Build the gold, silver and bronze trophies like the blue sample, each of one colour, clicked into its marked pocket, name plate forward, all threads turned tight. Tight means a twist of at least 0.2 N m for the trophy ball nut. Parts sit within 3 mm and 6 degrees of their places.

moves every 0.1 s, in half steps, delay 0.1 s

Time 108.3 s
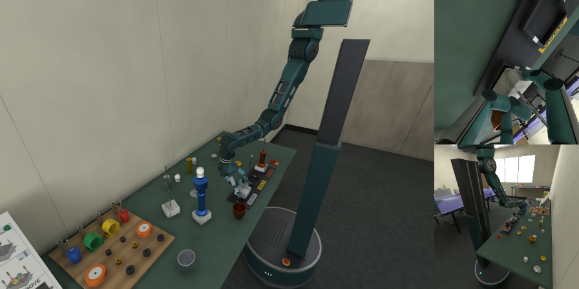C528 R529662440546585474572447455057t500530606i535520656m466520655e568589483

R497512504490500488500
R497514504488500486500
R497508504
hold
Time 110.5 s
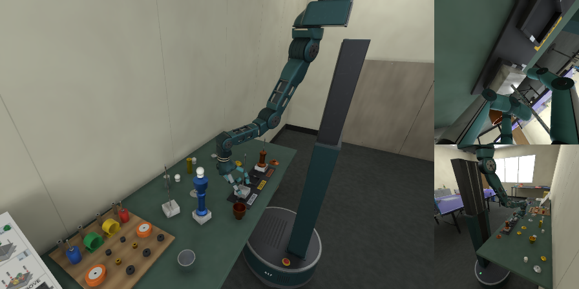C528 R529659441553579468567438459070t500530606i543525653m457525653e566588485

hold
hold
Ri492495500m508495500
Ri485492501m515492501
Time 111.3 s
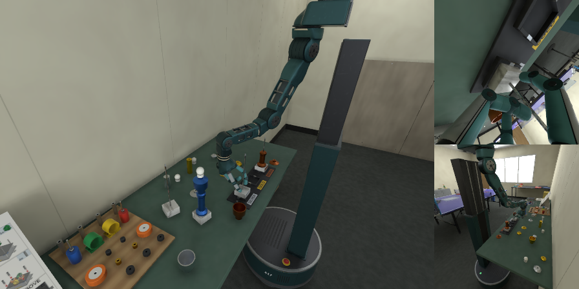C528 R529658441553579468567438459047t500530606i529517653m471517653e566588485

hold
hold
hold
R500506500
R500512500
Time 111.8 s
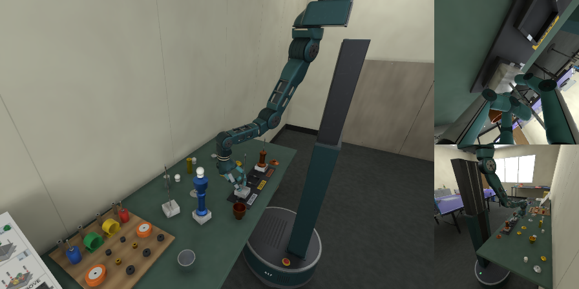C528 R529658441553579468567438459037t500530606i522513652m478513652e566588485

R500516500
R500518500
R502522500
R502524500i498499501m499500501
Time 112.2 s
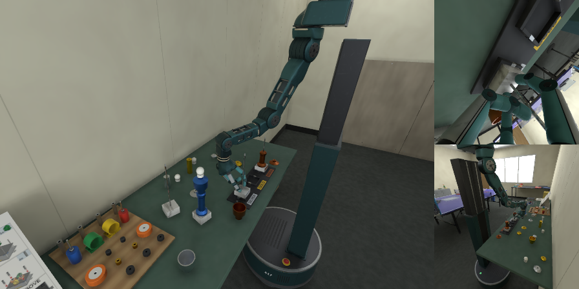C528 R528660441553578468567438460037t500530607i523513652m478513652e565587484

R502524500m499501502
R502526500i497498502m499501503
Ri496498502m498501503
hold
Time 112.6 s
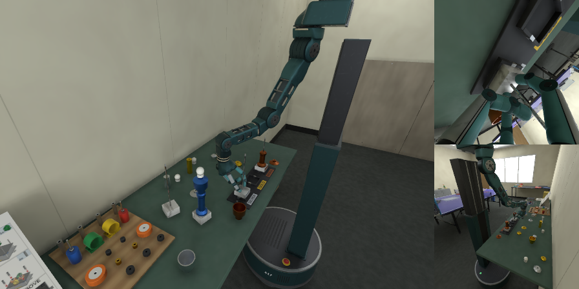C528 R528660441554578467567437461038t500530606i523513652m478512652e564587484

hold
hold
R502532500
R502534500
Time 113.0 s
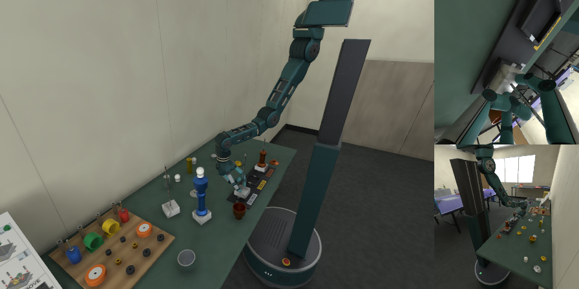C528 R528660441554577467567437461037t500530607i523513653m479512653e563586484

hold
Ri499499499m499501499
Ri498499498m498501499
R502534500i498499498
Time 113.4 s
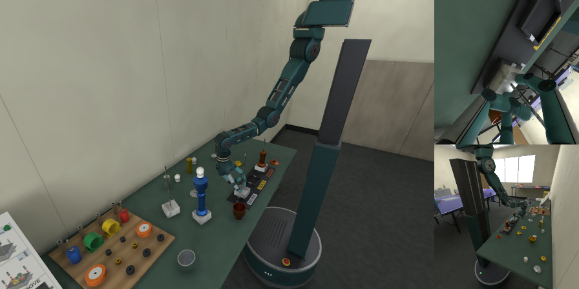C528 R528660441554577467566436461037t500530606i523513653m478512652e563586483

R502530500i497498499m498501501
R502516502i496497501m498501503
R500500502i493496503m500500504
R493492505i499499502m500500502
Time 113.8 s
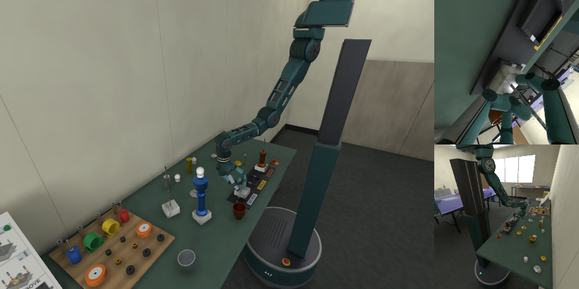C528 R529660441554578467567437461038t500530607i523513651m478513651e564587484

R484486510i499499502m500500502
R471486520i499500500m501500500
R462488526i501500499m500500499
R450492535
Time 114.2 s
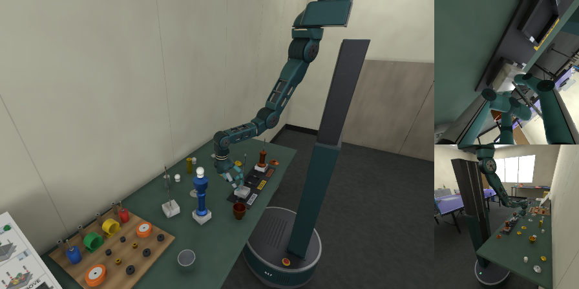C528 R525658443553579468567438459037t500530607i521512654m478513654e563587485

R440494537
R446496532
R460496524
R480498513
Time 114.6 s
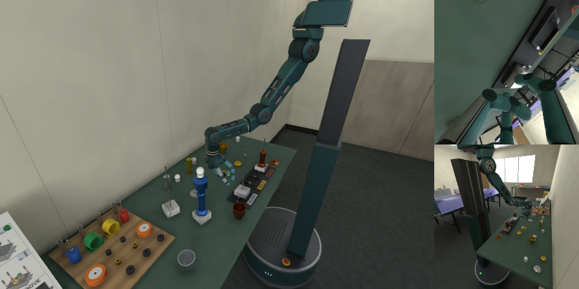C528 R514656450553578468567438460037t500530606i522513652m478513652e554582486

hold
hold
hold
hold
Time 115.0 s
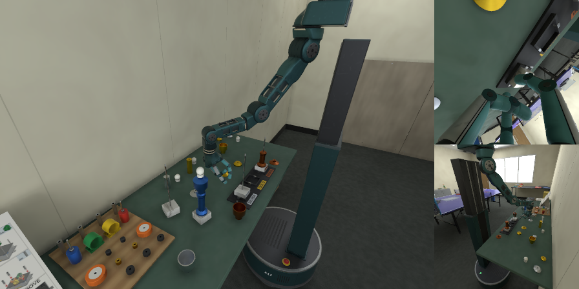C528 R512656452553579468567438459037t500530607i522513652m478513652e552580486

hold
R493496521502502500500t500469537i498499500m503498500
R487494547504506501500t500448543i502501500m498501500
R478492574506510501500t500448535i508504500m493504500
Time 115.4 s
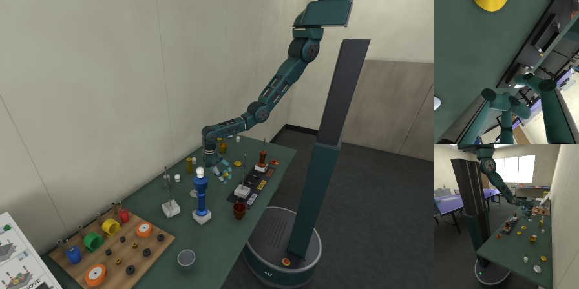C528 R511656453553579468567439459034t500525616i522512652m478513652e552580486

R474492591508512501500t500458514i513507500m487507500
R472492603510512502500t500472504i514508500m486508500
R475494607510512502500
R477494608512514504500t500492500
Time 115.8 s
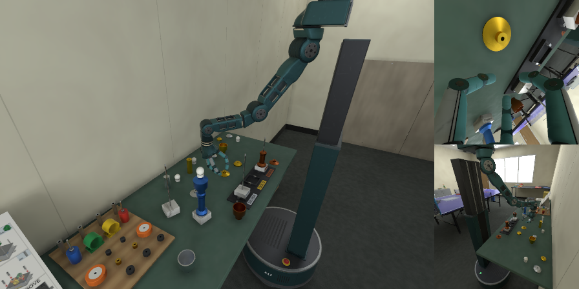C528 R506654471549581468564442450056t500465652i532519652m468519653e552582494

R481494608512514504500
R485494611512514504500
R487494611512514504500
R489492610511514506500
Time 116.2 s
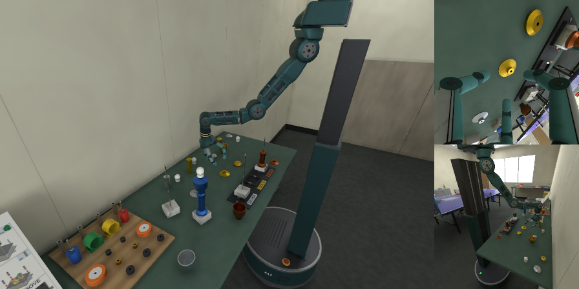C528 R501653494544585470560447440070t500457652i537522652m463522652e552582503

R493490610511514506500
R497488611511514508500
R499486609511514508500
R501486609513514510500
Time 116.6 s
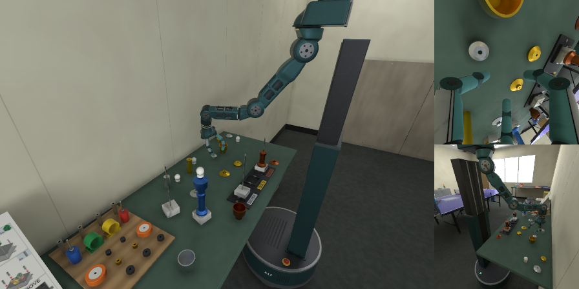C528 R500651517537589472555455430070t500457652i537522652m463522652e553583512

R505486610513514510500
R513490609513514510500
R522494609513514510500
R530500604513516510500
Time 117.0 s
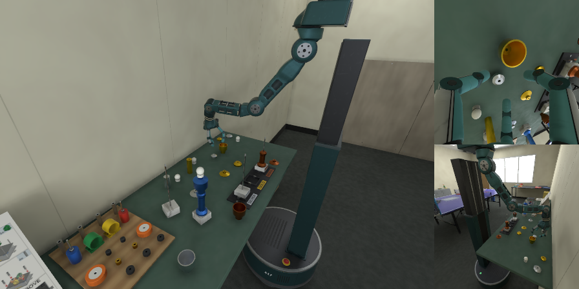C528 R501648540528593476550465421070t500457652i537522652m463522652e556584519

R539504603513516508500
R543508602513514508500
R547510600513514508500
R549510599513514510500
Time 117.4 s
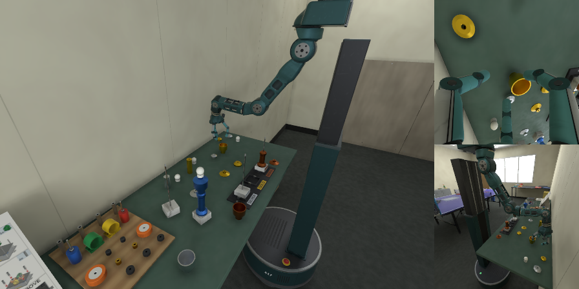C528 R508649563519596482543475413070t500457652i537522652m463522652e562586526

R552510597513514510500
R554512595515514510500
R556512594515514510500
R555512589515514510500
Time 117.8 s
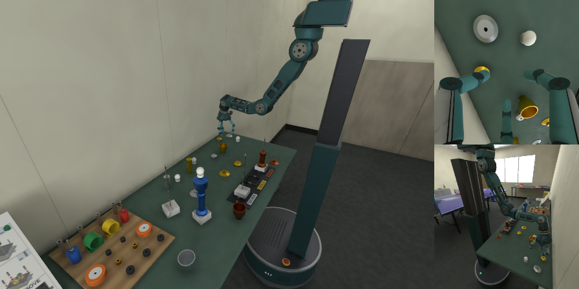C528 R518651583510599489535486407070t500457652i537522652m463522652e569587531

R550514581515514510500
R539518563513512510500
R528520541509508507500
R515522519505504505500
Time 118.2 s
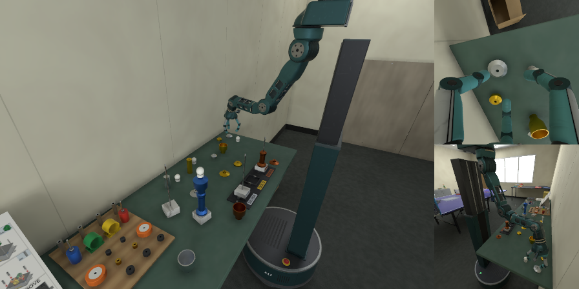C528 R528654600502600497526497404070t500457652i537522652m463522652e574588535

R505524505
R500520500
R498510500
hold
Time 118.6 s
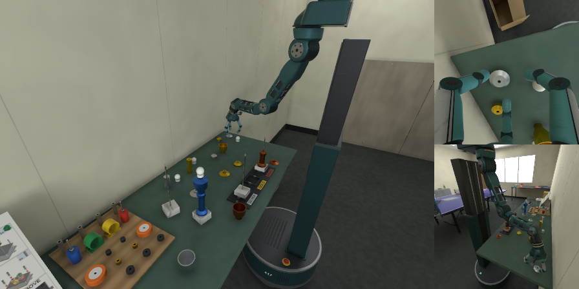C528 R530659603500600499524499403070t500457652i537522652m463522652e575588536

R500500500
hold
hold
R500514500
R500526500
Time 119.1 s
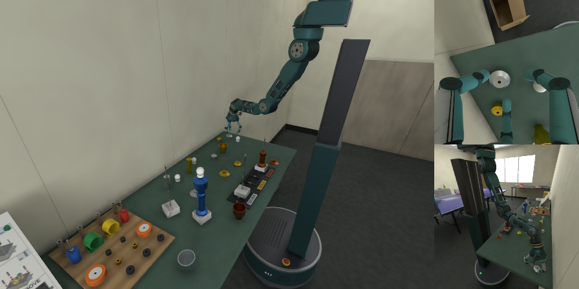C528 R530659603500600500524500403070t500457652i537522652m463522652e575588536

R500534500502500498500
R498534500
R498530500
R500522500
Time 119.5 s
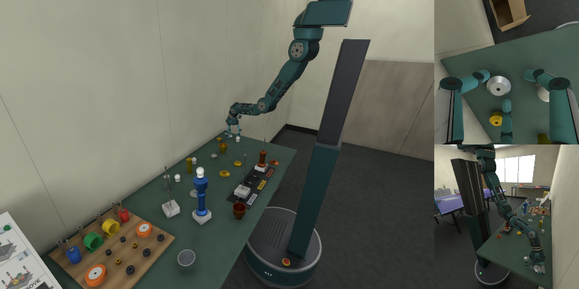C528 R530666603501600500524500403070t500457652i537522652m463522652e574587537

R500512500
hold
hold
Rt500502500i498499500m502499500
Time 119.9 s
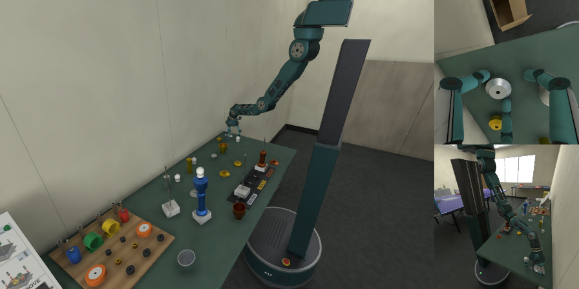C528 R530668603500600500525500403070t500457652i538522652m463522652e573586538

Rt500508500i493496500m507496500
Rt500502500i499499500m501499500
Rt500504499i494496499m506496499
Rt500507499i489494498m511494498
Rt500510498i486492497m514492497
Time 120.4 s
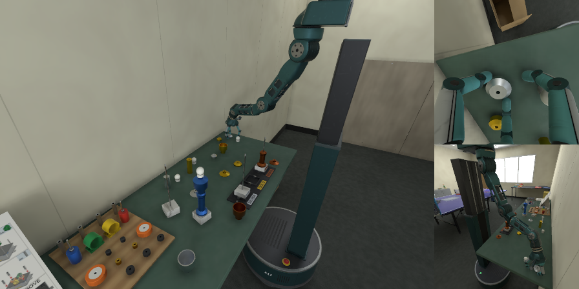C528 R530668603500600500524500403060t500462652i534519652m467519652e573586538

Rt500508498
Rt500510498i492495498m512493497
Rm512493497
Rt500510498
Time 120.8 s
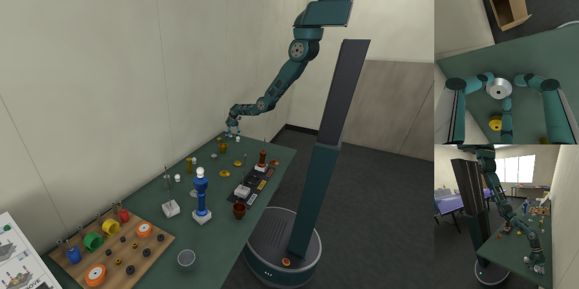C528 R530668603500600500525500403045t500465652i520512649m470517651e573586538

R502500498m513493497
R500488500500498498500
R494472499500496498500
R479454491501488494500
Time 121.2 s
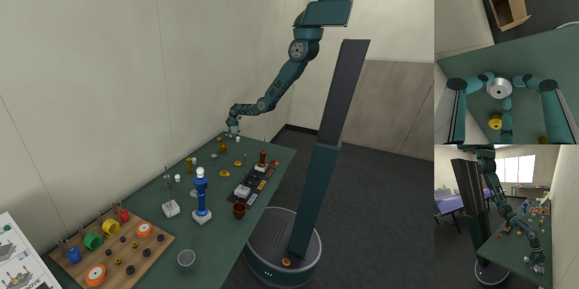C528 R530667603501600501525500403044t500465652i519511649m470517652e573586538

R469446477500482490500
R461444449500478490500
R461450425499478492500
R472458407499478492500
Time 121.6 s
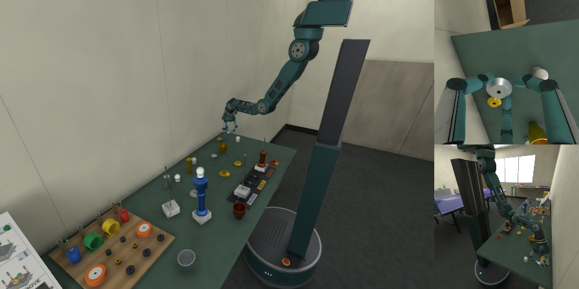C528 R524656596506600501538499407044t500465652i519511649m470517652e572588534

R483462400499480494500
R492466398499482496500
R496466396499482496500
R498468396498482498500
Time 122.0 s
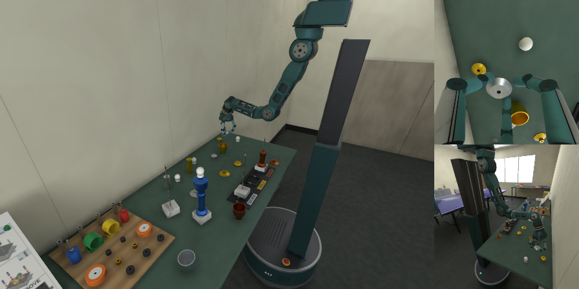C528 R520648575510599503550497414044t500465652i519511649m470517652e576592522

R498466396498480498500
R500466397498480498500
R502466397498480498500
R504466397498482500500
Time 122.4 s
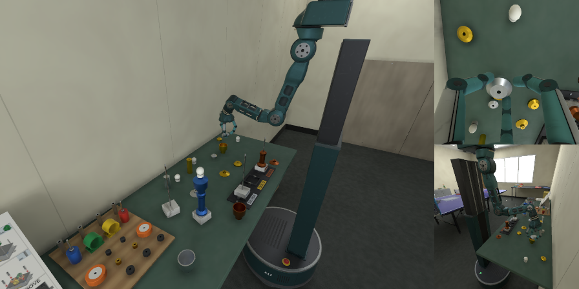C528 R520641553511599505562496422044t500465652i519511649m470517652e583596512

R506464398498480500500
R506464398496480499500
R506464398496480501500
R508462398496480501500
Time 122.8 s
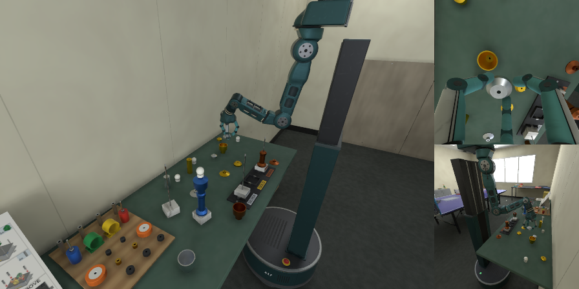C528 R521633532511599505573496432044t500465652i519511649m470517652e589597507

R508462398496478501500
R508462398496478501500
R510462398496478501500
R512460399495478503500
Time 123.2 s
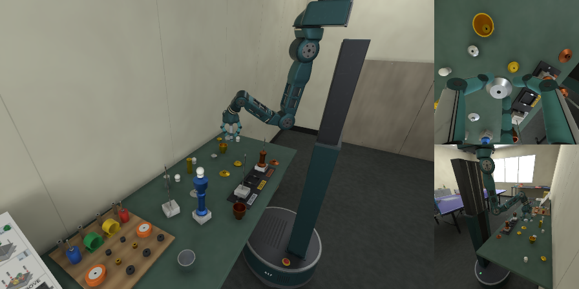C528 R523625511508600505583496444044t500465652i519511649m470517652e591597504

R512460399495478503500
R512460399495478503500
R512460399493478503500
R514460399493478505500
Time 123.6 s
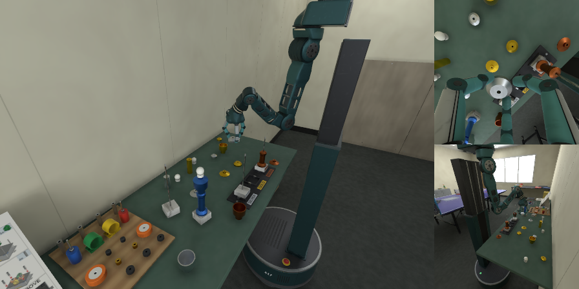C528 R526616489505600504591498459044t500465652i519511649m470517652e590597501

R513460401495478505500
R515460401495478505500
R518460400495476505500
R520460400495476503500
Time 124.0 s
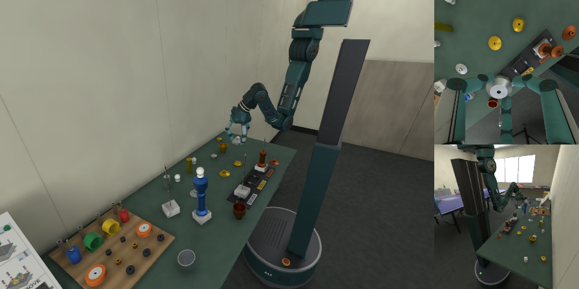C528 R529608468500600502597500474044t500465652i519511649m470517652e585596494

R520464400495478503500
R519472402496480501500
R523480406496480499500
R522492422498482498500
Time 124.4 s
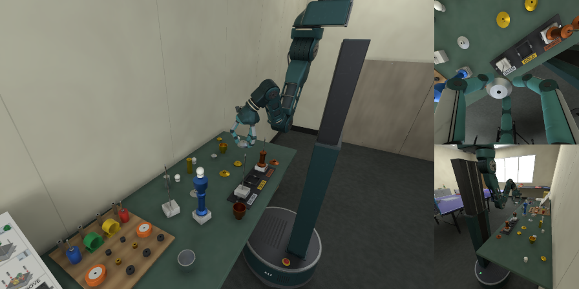C528 R534601447498600499599502490044t500465652i519511649m470517652e581593482

R517506442501486496500
R509516467503492496500
R504518486
R502514498
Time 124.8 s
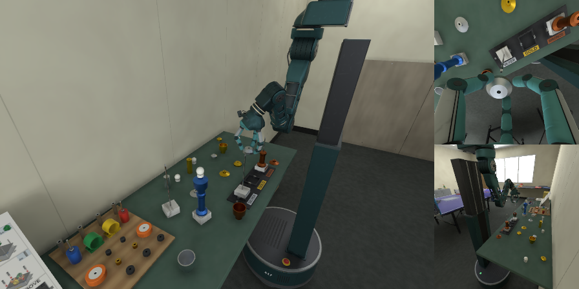C528 R537603437500600501600500498044t500465652i519511649m470517652e581590476

R500508502498500500500
hold
R500500500
hold
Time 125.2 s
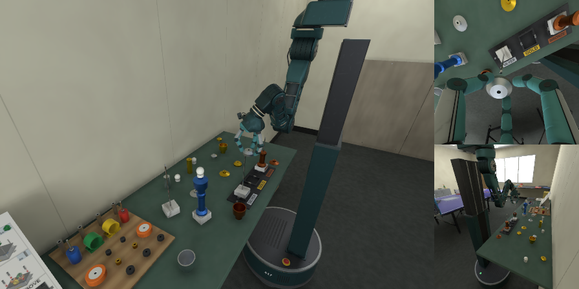C528 R537604437500600500600500498044t500465652i519511649m470517652e582591477

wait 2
R493504517500500498500
R487508530
R488514528500500498500
R491516519
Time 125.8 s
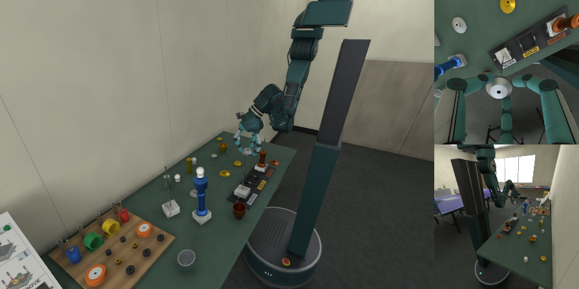C528 R536605440501600500600499498044t500465652i519511649m470517652e581592479

R495516507
R500516502
R502512500
hold
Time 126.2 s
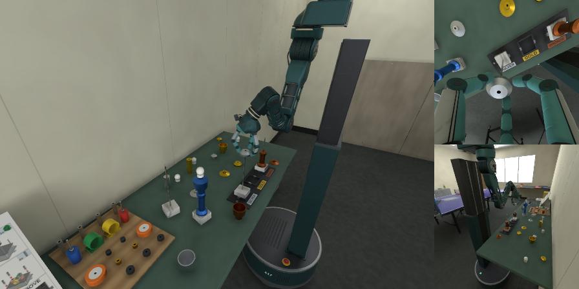C528 R534609442502600500600498498044t500465652i519511649m470517652e582593482

hold
hold
R500516500t500508498i501501500m512494496
R500534500t500507498m511494496
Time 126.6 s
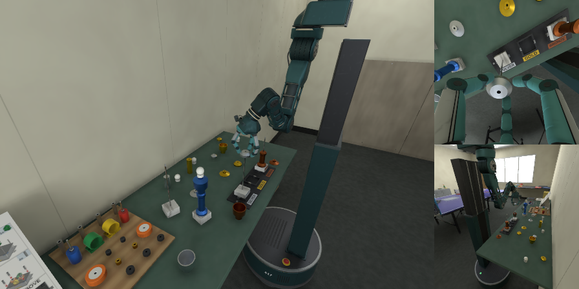C528 R534610442501600500600499498044t500465652i519511649m470517652e583593483

R502540500493500503500i503501501m510495497
R502536502487500508500t500507498
R501540504480500513500t500506498i502501501m509495497
R501548504473500516500i502501501
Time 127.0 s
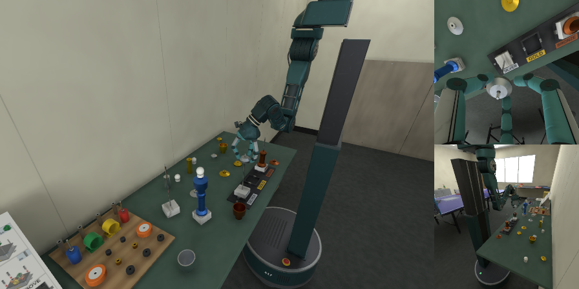C528 R534617442498600494600502498046t500465652i521512649m470517652e587595488

R501554504471500518500t500506499
R502552502471500518500m508496498
R502546502473500516500
R502540502480500513500
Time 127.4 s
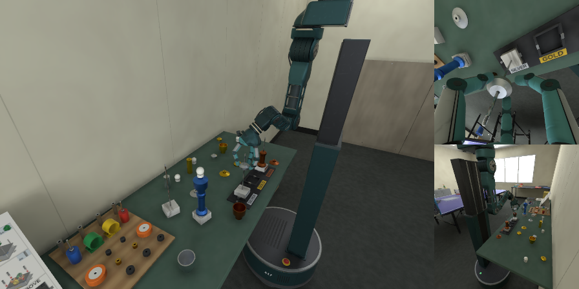C528 R535628442486596474599513497047t500465652i522513650m470517652e598598502

R502544500489500508500
R500556500
R500574500
R500586500
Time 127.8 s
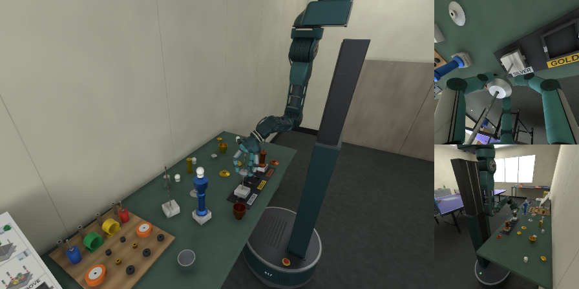C528 R535638442482593468598518496047t500465653i522513650m470517652e605597510

R500588500
R500578500
R500558500498502500500
R500538500
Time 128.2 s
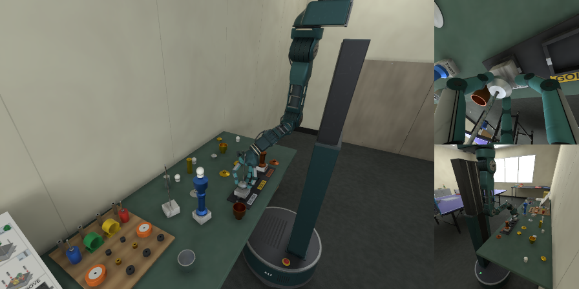C528 R535656442482593468598518496047t500465653i522513650m470517652e605597510

R500518500500500500500
R500506500
hold
hold
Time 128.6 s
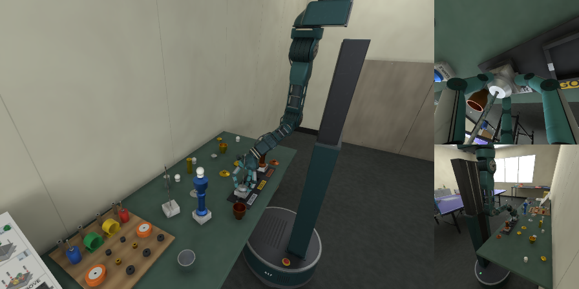C528 R535659442482593467598518495047t500465653i522513650m470517652e605597510

Rt500503499m504498499
Rt500499500m501500500
Ri501501500m499500500
Rt500499500i502501500m499501500
Rt500498500i503502500m498501500
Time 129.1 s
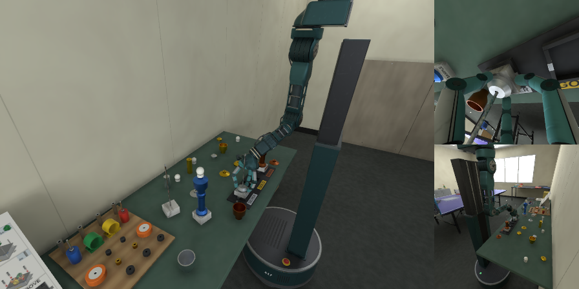C528 R535659442482593467598518495049t500463653i523513650m469518652e605597510

Rt500497500i503502500m498501500
Rt500494500i510506501m494503500
Rt500496500i510506502m496502500
Rt500498500i509505502
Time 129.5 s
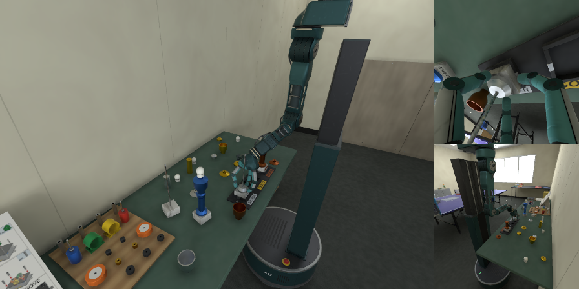C528 R535659442482593467598518495060t500458653i529517651m465520652e605597510

hold
R505496509
R514486524
R524480540i501501500
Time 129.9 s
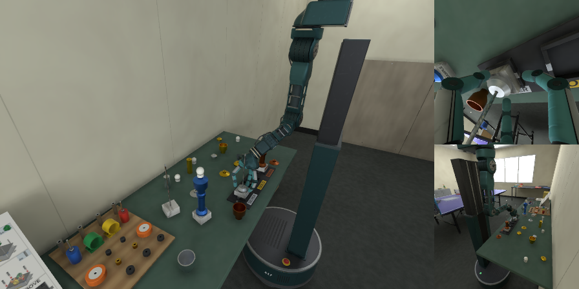C528 R535658444482593467598518495067t500458653i535520652m464521652e605597510

R527476547
R520476544500502500500
R502474537498506502500
R474470534497512504500
